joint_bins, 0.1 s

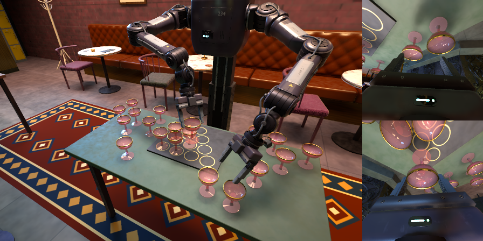R joints 80 19 -100 93 -54 -19 107, 500 57 953, 27 31 -91, -77 64 -1, 79. L joints 61 48 -81 67 -42 5 58, 628 265 887, 37 -38 -85, 71 70 -1, 97. Torso joints 835. Base. Camera 1124 351 1399, -74 -41 -53, -48 88 -2

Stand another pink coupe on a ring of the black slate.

125 125 119 121 139 129 122 161 129 125 127 116 129 135 123 224 128 128 128 128
